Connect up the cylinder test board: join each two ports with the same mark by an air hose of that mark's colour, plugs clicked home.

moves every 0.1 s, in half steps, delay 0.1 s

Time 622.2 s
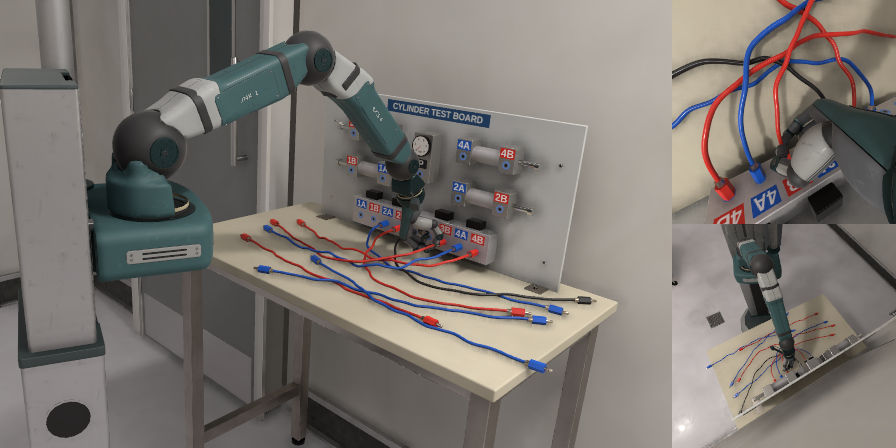C518 R568623603582558502447573544000t518535605i520551607m507545563e490515549

R499498504
R498498500
R499500498t503525483i505478481
R501500496
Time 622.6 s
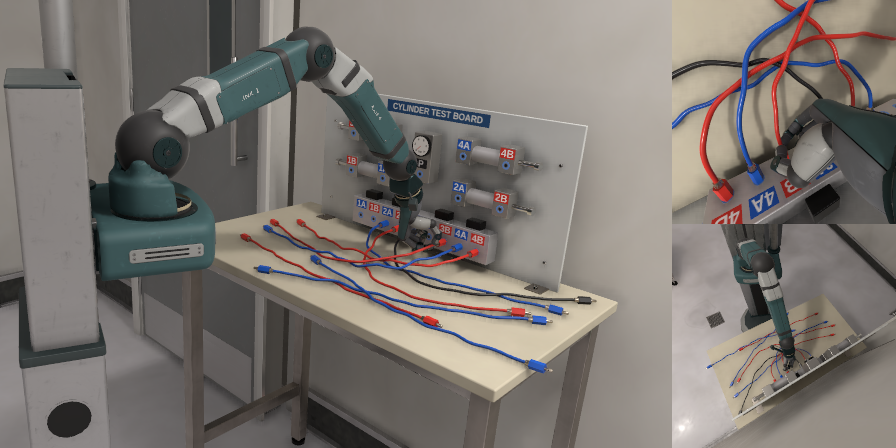C518 R567623603582557503448573543000t518535606i519551608m507545563e489513549

R500500498i506477480
R500500498
Rt503522485i505480483m500501499
Rt502519489i504483487m500501498
Rt502515492i503486490
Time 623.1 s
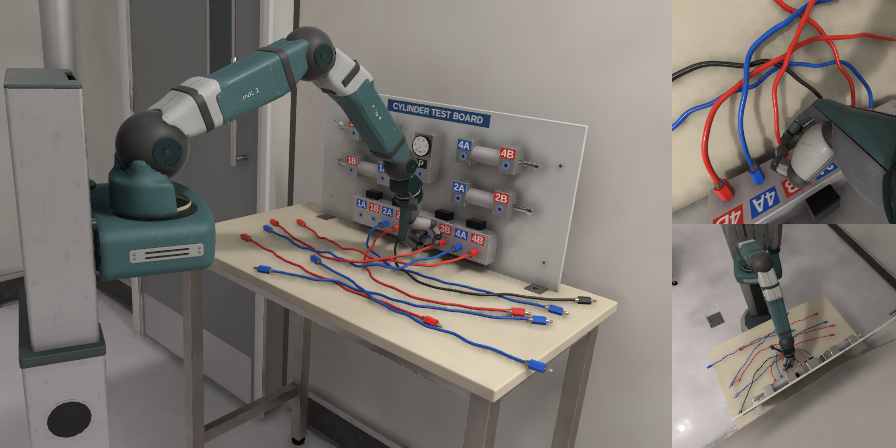C518 R567623603582557503447573543000t518535607i519551608m507545563e489513549

Rt502513493i503487491
R498500500m500500501
hold
hold
R498500500t501512494i502490493m500499501
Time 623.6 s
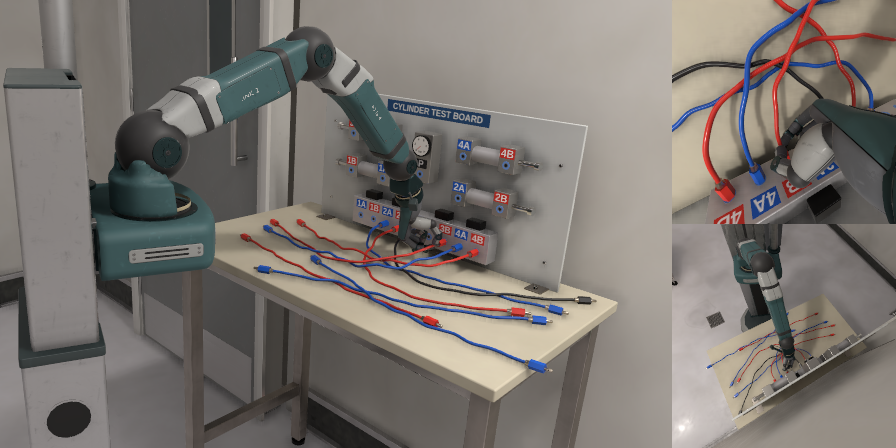C518 R568623602582557503447573543000t518535607i519551608m507546562e489513549

Rt500503498i500502497m500501503
Rt499492500i498516499m499498509
Rt499489499i497520500m499500508
Rt499486500i497518500m500498508
Rt500492500i499509500
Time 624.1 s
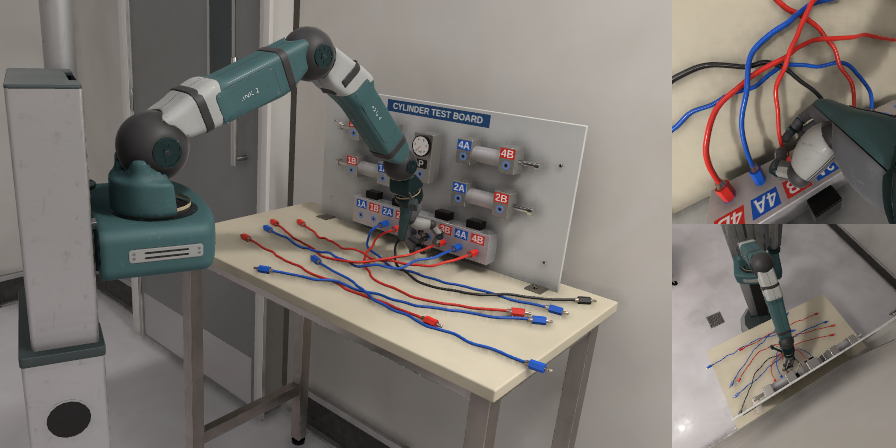C518 R567623602582557503447573543009t517529606i518563607m506544569e489513549

Ri500502500m500499503
hold
R490492498
R470480495500498500500
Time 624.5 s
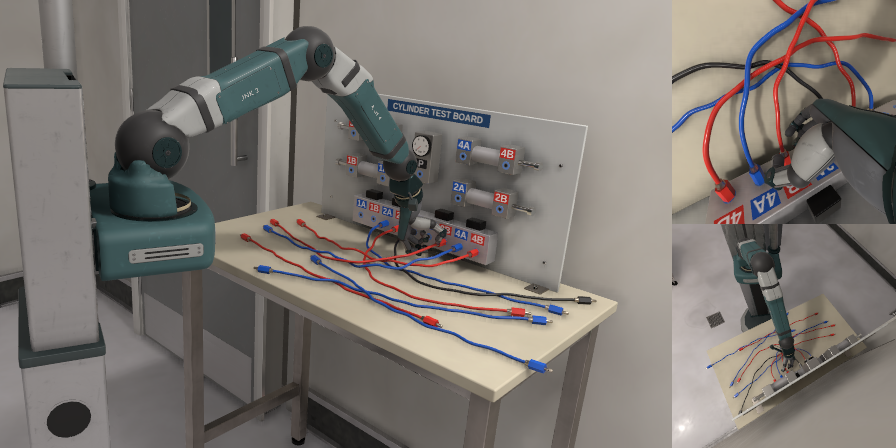C518 R567623602582557503447573543021t517522606i517572608m506543574e489513549

R451464483
R439456464502502500500
R440460458505512503500
R450472469511522507500t500501500
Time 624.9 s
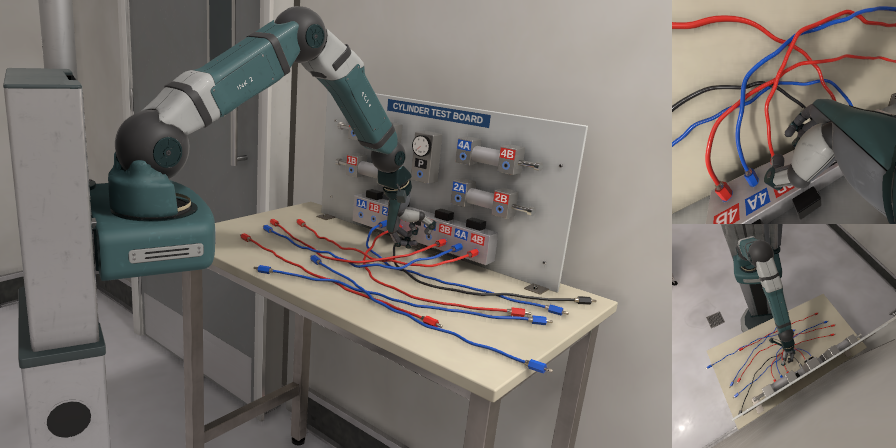C518 R558617599582557504447573544021t517522606i517571608m506543574e484503546

R461486482515530508500
R469494490516534508500
R474496496518534509500
R476498498518532509500
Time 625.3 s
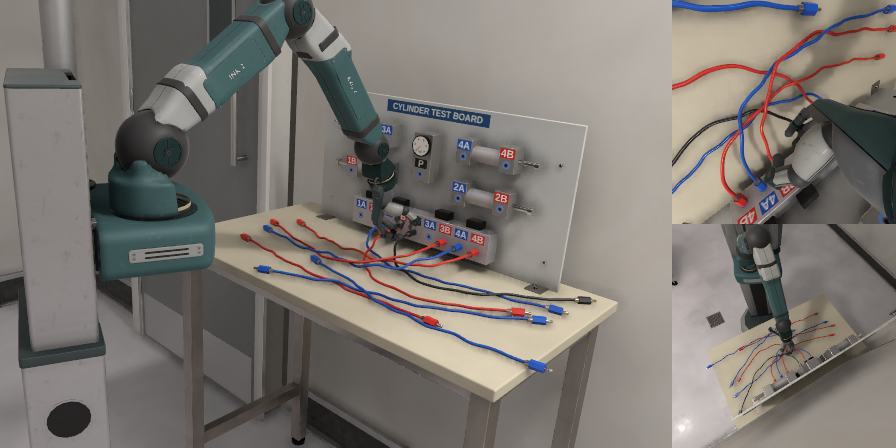C518 R549613593579561494454565560020t517522606i517571608m506543574e479495543

R476500498518532509500
R476500498518532511500
R478498498518532511500
R476498498518532511500
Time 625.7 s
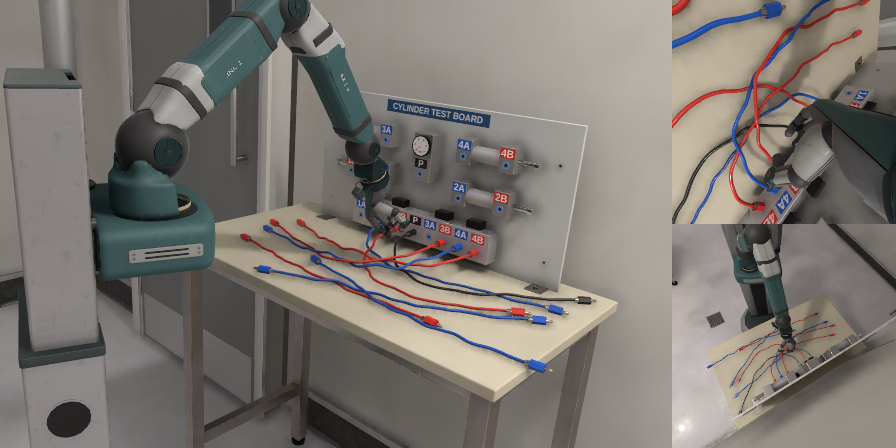C518 R544613592572568484467553578020t517522606i517571608m506543574e477492542

R476498498518530509500
R476498496518530511500
R478498497518530511500
R478498498518530511500
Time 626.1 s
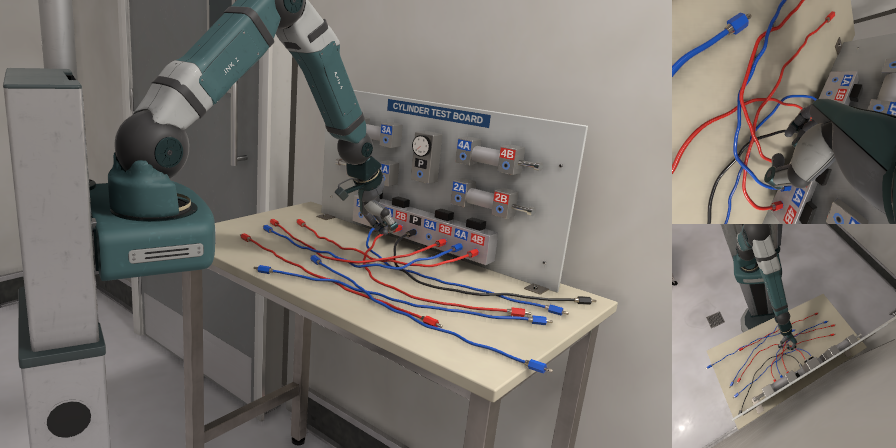C518 R539613592562575478482540590020t517522606i517571608m506543574e475490541

R478498498520530511500
R476498496520532511500
R477498494520530511500
R478498497520530511500
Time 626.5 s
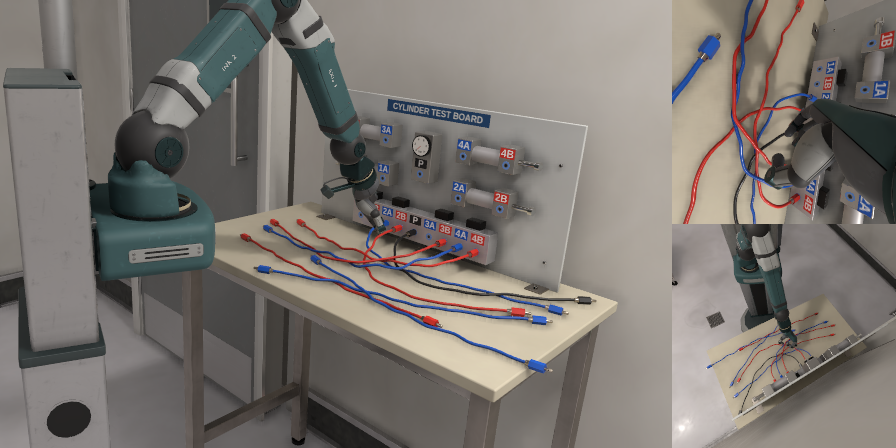C518 R533613591551583477501527596020t517522606i517571608m506543574e473488540

R478500497520530511500
R479500495519530513500
R479498495519530513500
R479498495520530511500
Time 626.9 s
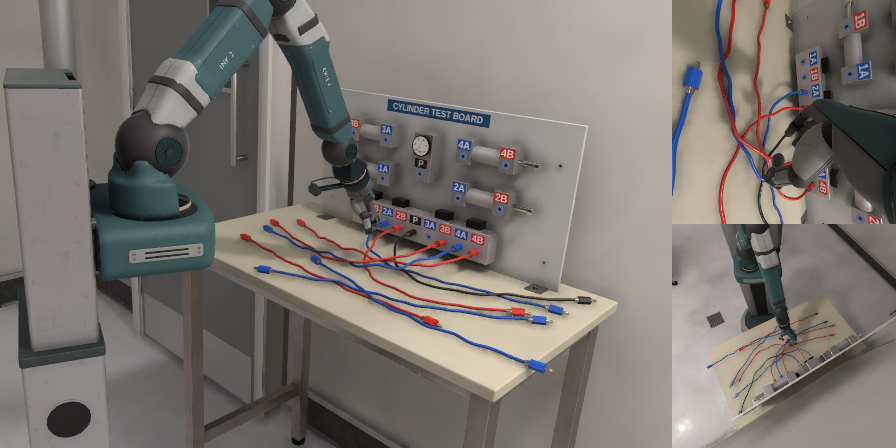C518 R529613590540589479518515597020t517522606i517571608m506543574e471486539

R479498495520528511500
R477500494519528513500
R477500494519528513500
R479500495521528514500
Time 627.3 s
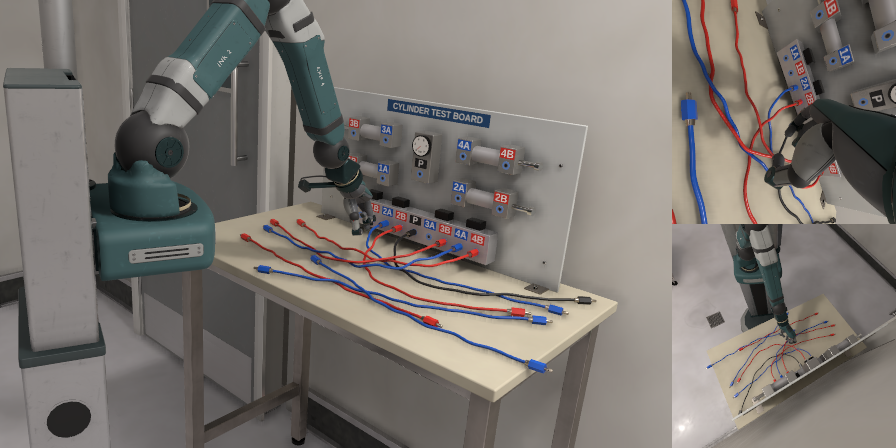C518 R523613589526596486540502591020t517522606i517571608m506543574e470484538

R479500493521528514500
R479500493521528514500
R477500492521528514500
R477500492521528514500
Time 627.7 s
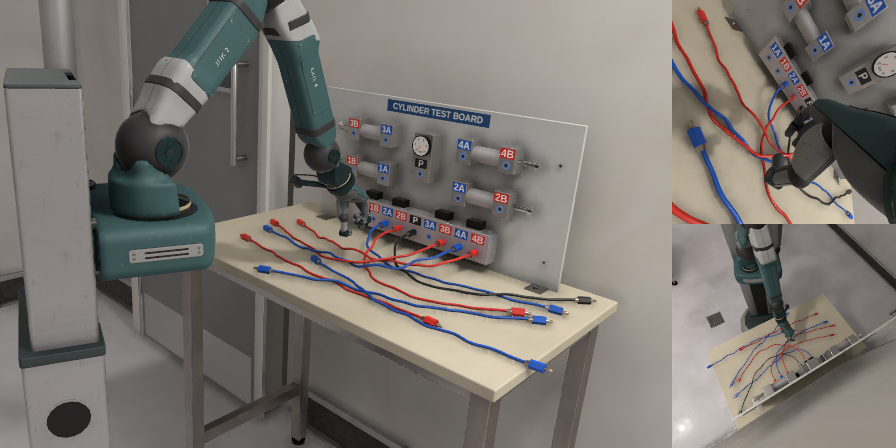C518 R519613588516599495556495582020t517522606i517571608m506543574e468483537

R477500492521528514500
R479500495521528514500
R477500494523526514500
R477500492523526514500
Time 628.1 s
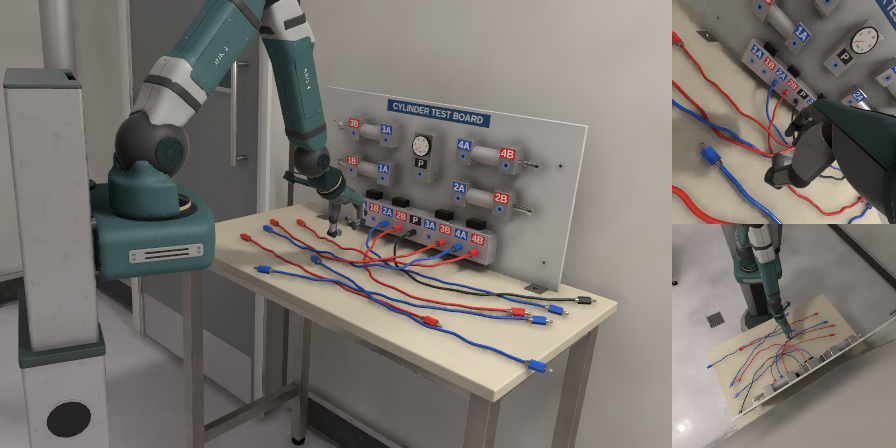C518 R514613587506599509573490568020t517522606i517571608m506543574e468482536

R477500492523526516500
R477502492523526516500
R475502492523526516500
R475502492523524516500
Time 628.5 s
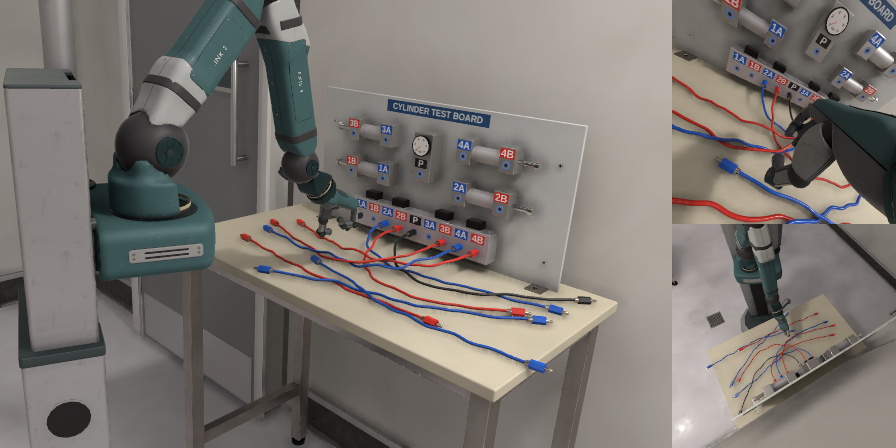C518 R508613586498596527587489548020t517522606i517571608m506543574e467482536

R475502494523524516500
R475504494523524516500
R475508492523524516500
R477516492523522516500
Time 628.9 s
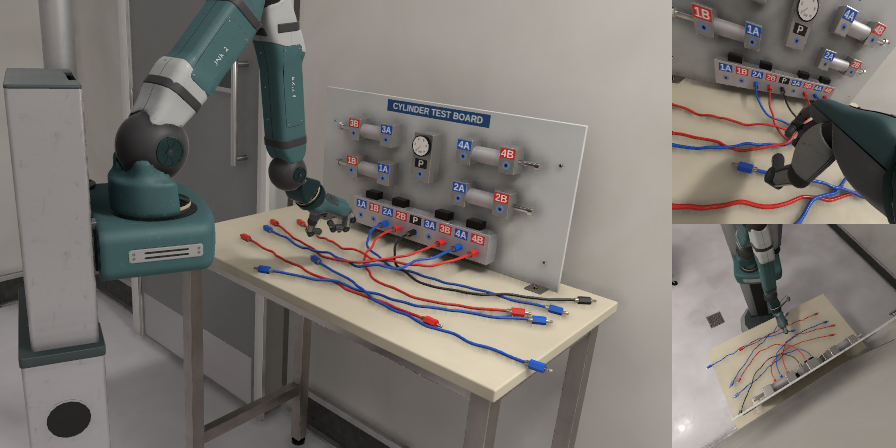C518 R503613585493590543595493530020t517522606i517571608m506543574e467483537

R481526495519518513500
R486540497514512510500
R492536498507508506500
R496520499
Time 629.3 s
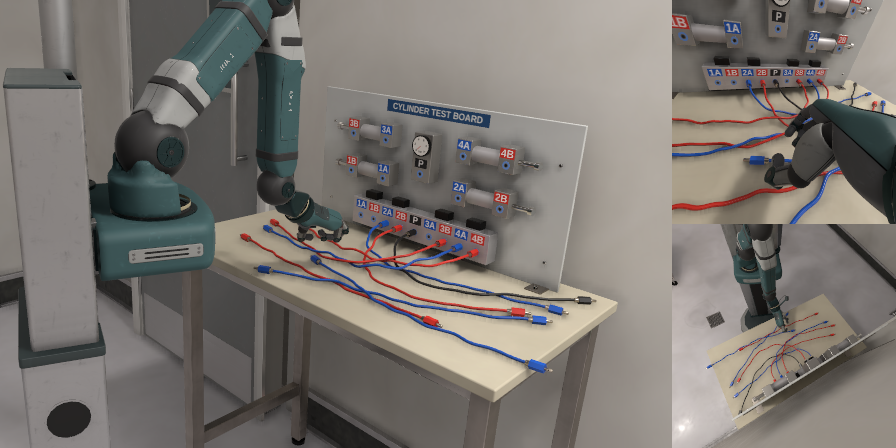C518 R499618584491582556599499517020t517522606i517571608m506543574e471489543

hold
hold
R500500500500500500500
R503508505t500505500i500495500
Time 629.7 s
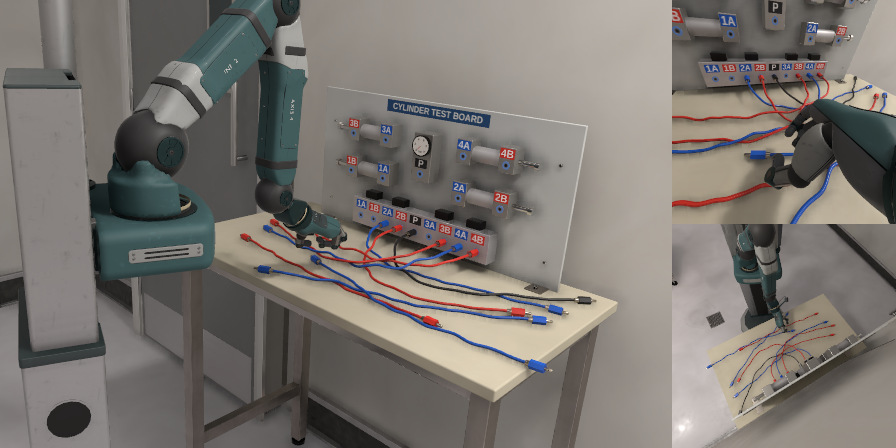C518 R498620584491581557599500516020t517522606i517571608m506543574e473491545

R507524512
R510536517500498500500i501495500
R510542517t500502500i500497500
R509540513
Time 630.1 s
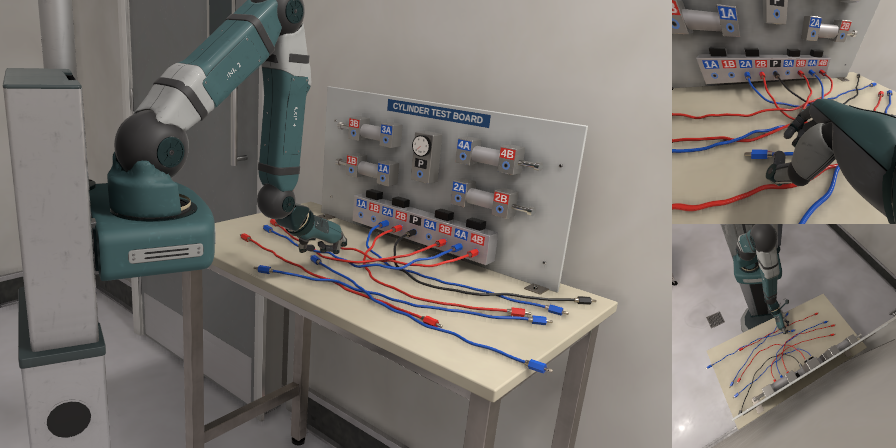C518 R499625587490581557599500516013t517527606i517567608m506543574e475496548

R506536510t500497500
R505530505t500502499i501495498m500500499
R502522500t500502500i500499500m500500501
R500514500t500504499i500496498m500500499
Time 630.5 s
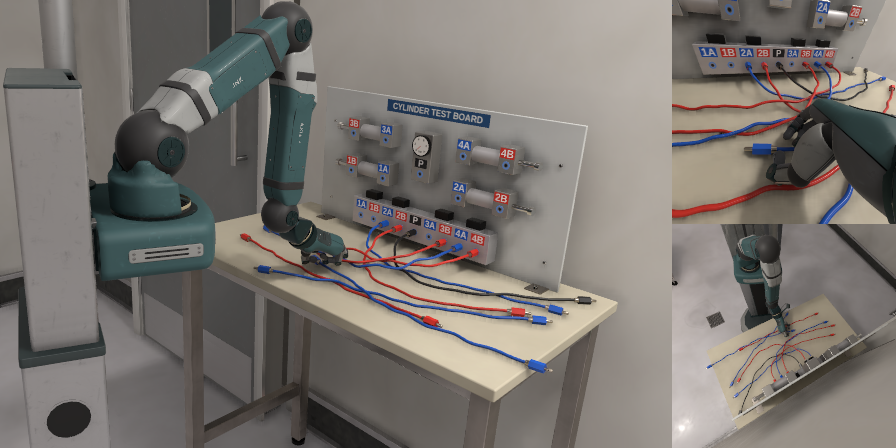C518 R501633589490581557599501516012t517526606i518565608m506543574e479503552

Rt501501501i500502501m500500501
hold
hold
hold
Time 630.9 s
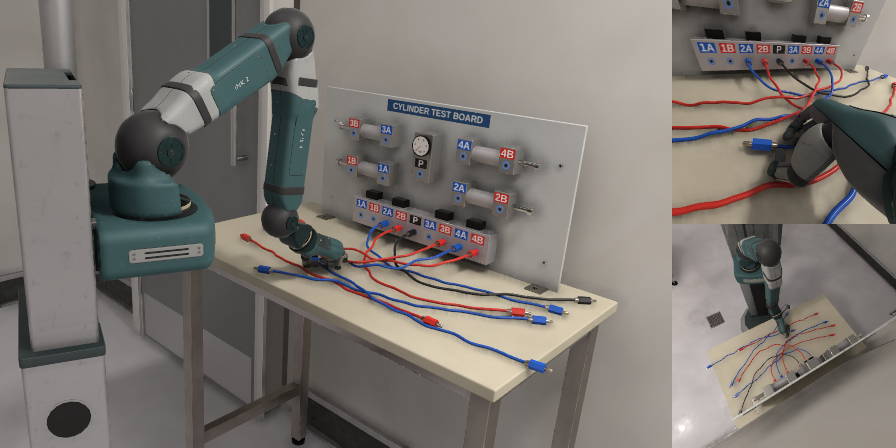C518 R500634589490581557599501516009t518530607i518564608m506543574e480505553

Rt499505500i500495500
hold
Ri501495500
Ri501495500
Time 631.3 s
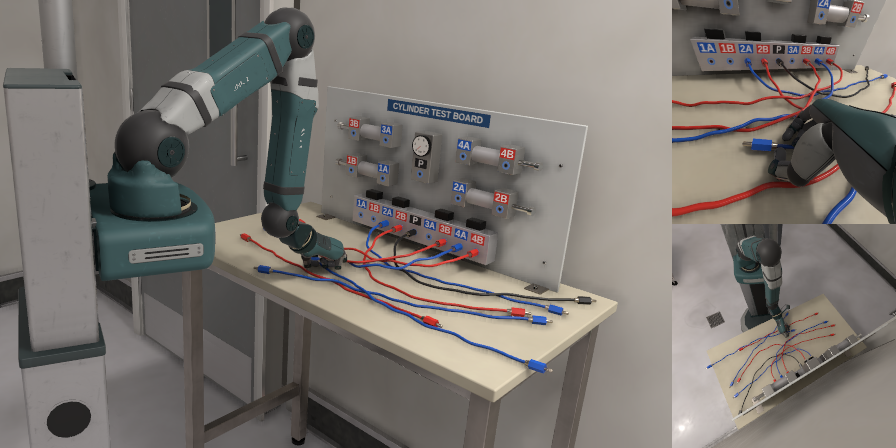C518 R501634589490581557599501516005t517533607i518562608m506543574e480505553

Ri501495500
Rt500501500i500495500
Rt500503499i500495499
Ri500495499
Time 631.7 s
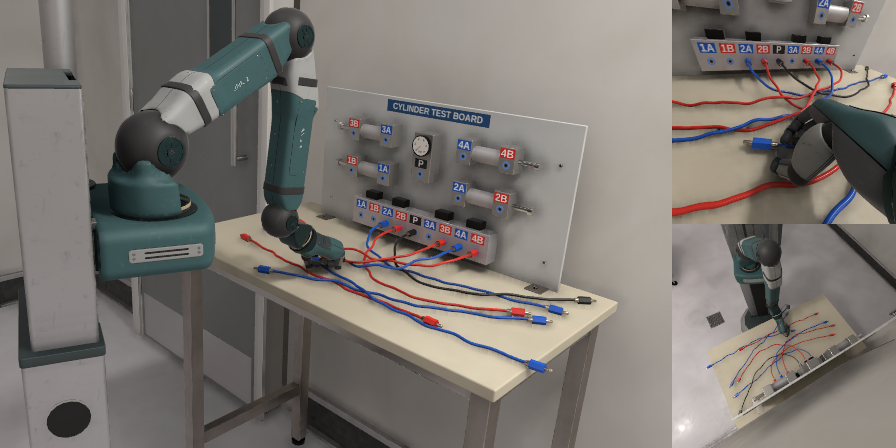C518 R501634589490581557599501516000t517534607i519557608m506543574e480505553

Rt501498499i501495499
Ri501495499
Ri501495499
Ri500498499
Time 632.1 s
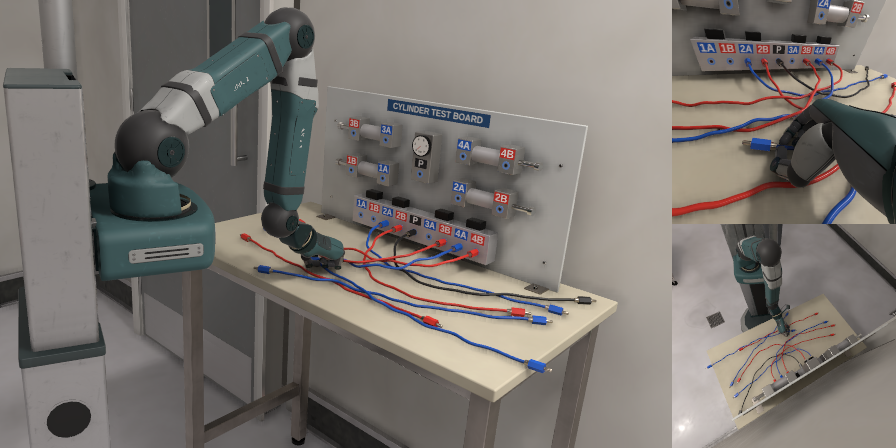C518 R501634589490581557599501516000t518533607i519552608m506543574e480505553

Rt501510496i502493495m500501499
Rt502518491i503486489m500500497
R500496498t502523486i504482485m500500497
R500476498i505481485m500500497
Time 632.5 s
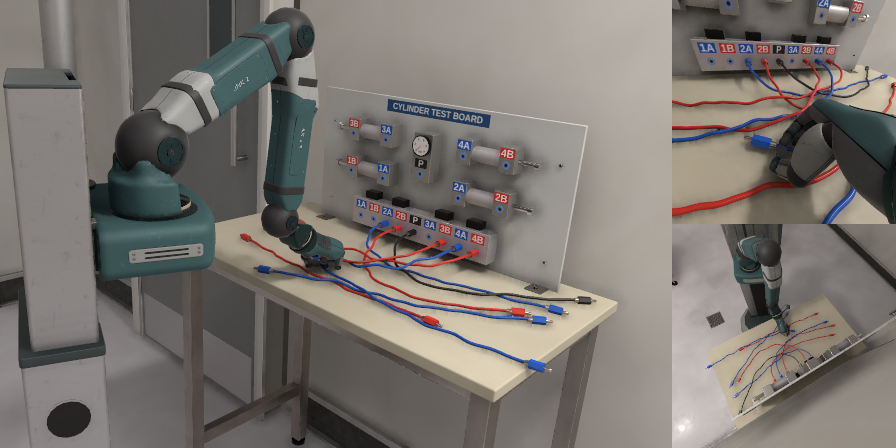C518 R501634589490581557599501516000t518535606i519551608m506543573e480505553

R502452499t503522486i505480484m500500497
R506430493500508506500t503523485i505480483m500500497
R513418489503514513500i505479482m500500497
R520424485506522518500t503524483m500500497
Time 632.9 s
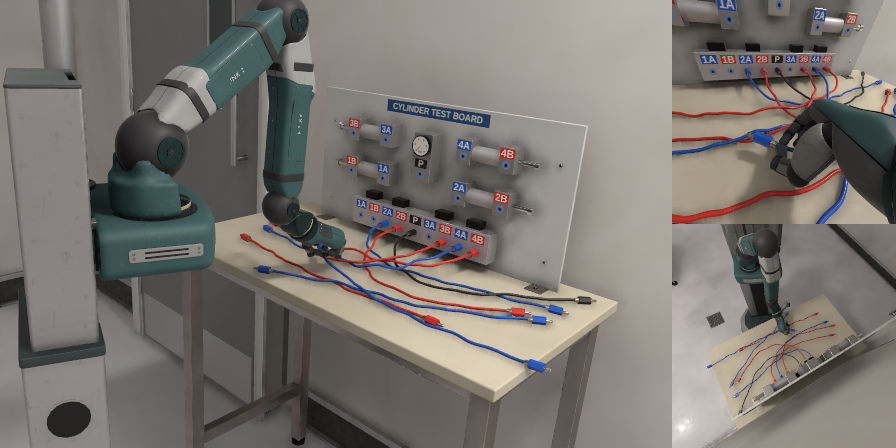C518 R501628589490581558599501516000t518536606i519551608m506543570e476496548

R525442482505526522500i506478481m500500497
R534464488504528524500t503525483m500500497
R540480496504528524500t503525482i506478480m500500497
R547494502505528522500m500501498
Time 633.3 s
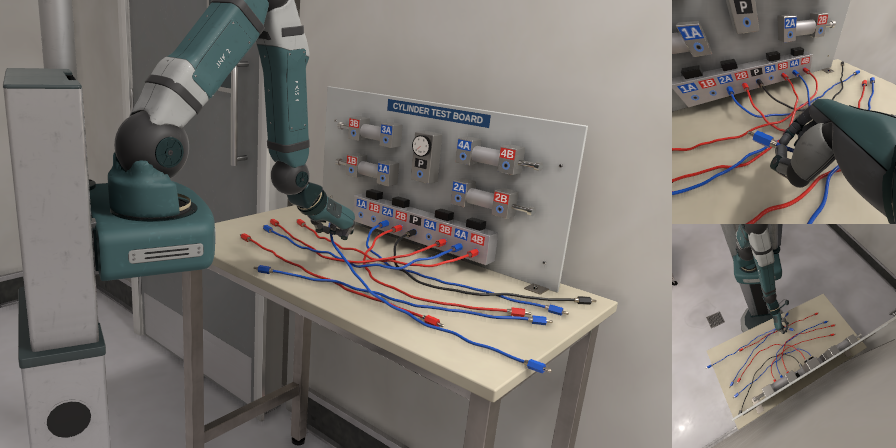C518 R505613586489578562599515500000t518536607i519551608m506543566e469484537

R552502507507528522500i506477480
R557512510507530522500t503525482m500501499
R561516513505530522500
R560520515505528522500i506477479
